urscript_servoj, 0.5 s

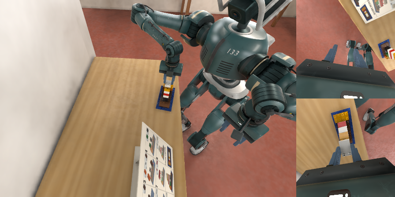R joints 104 38 -98 134 98 -83 -130, 297 -108 178, 0 0 -100, -70 72 -1, 30. L joints 136 68 -114 118 114 -99 48, 357 298 303, 0 -1 -100, -1 -100 1, 50. Torso joints 325. Base. Camera 729 340 815, -34 -51 -79, -84 54 2
servoj([1.8164, 0.6694, -1.7115, 2.3358, 1.7152, -1.4517, -2.2716]) # right
rq_move(184) # right
servoj([2.3803, 1.1854, -1.9822, 2.0608, 1.9937, -1.7318, 0.8417]) # left
rq_move(138) # left
set_torso([0.325])
set_base([0.000, 0.000, 0.0000])

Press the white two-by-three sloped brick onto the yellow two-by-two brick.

servoj([1.7963, 0.6674, -1.7250, 2.3353, 1.6889, -1.4384, -2.2703]) # right
rq_move(255) # right
set_base([0.000, 0.000, 0.0002])
